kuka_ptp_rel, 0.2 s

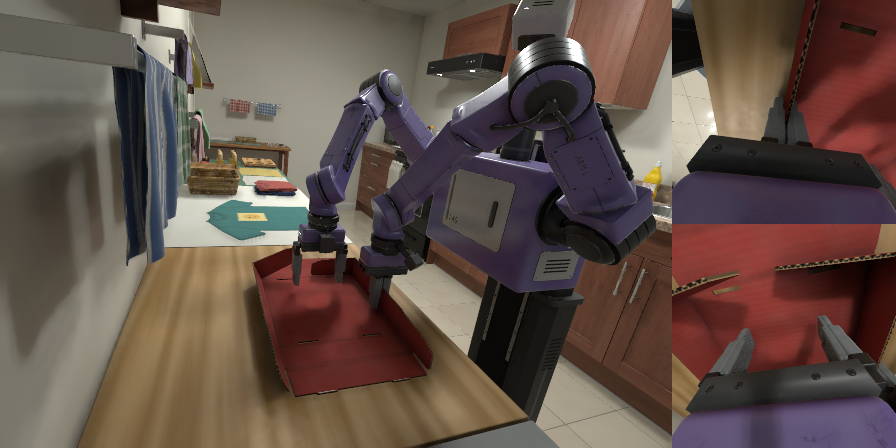R joints 138 4 33 103 -20 -53 -27, 464 -65 36, 0 1 -100, -100 1 0, 90. L joints 137 5 46 121 -41 -49 3, 350 20 15, 1 0 -100, 100 -1 1, 6. Torso joints 647. Base. Camera 690 623 393, -33 -90 -30, -94 31 11

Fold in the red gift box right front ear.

R: PTP_REL {A1 -0.91, A2 -0.63, A3 -0.36, A4 -0.24, A5 -0.44, A6 0.86, A7 -0.02}
L: GRIP(0.0)
